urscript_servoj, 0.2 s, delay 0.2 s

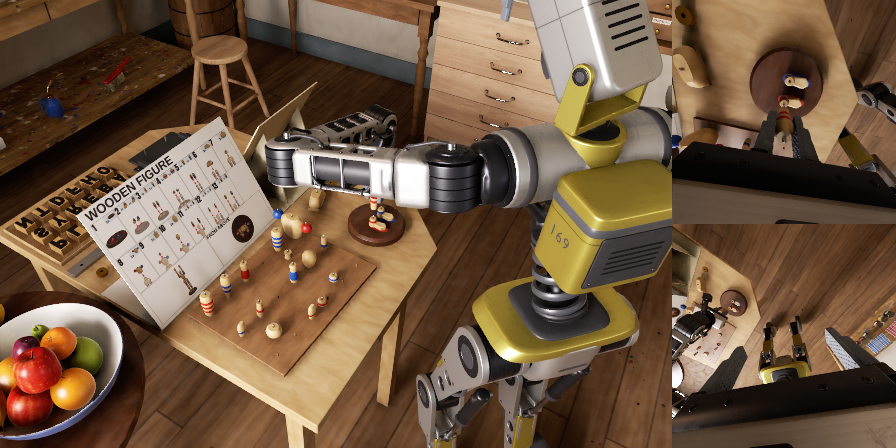R joints 151 18 -121 80 -34 98 -131, 392 -94 546, 0 0 -100, 0 -100 0, 110. L joints 72 50 -91 107 -105 79 11, 412 208 120, 0 0 -100, -73 -68 0, 21. Torso joints 456. Base. Camera -551 577 983, 70 -20 -68, -27 -96 0
servoj([2.6410, 0.3183, -2.1117, 1.3886, -0.5922, 1.7104, -2.2908]) # right
rq_move(0) # right
servoj([1.2653, 0.8774, -1.5934, 1.8626, -1.8342, 1.3780, 0.1883]) # left
rq_move(206) # left
set_torso([0.456])
set_base([0.000, 0.000, 0.0000])

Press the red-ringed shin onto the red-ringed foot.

servoj([1.2182, 0.8602, -1.6127, 1.8279, -1.8773, 1.3303, 0.1850]) # left
rq_move(254) # left
set_base([0.000, 0.000, 0.0002])
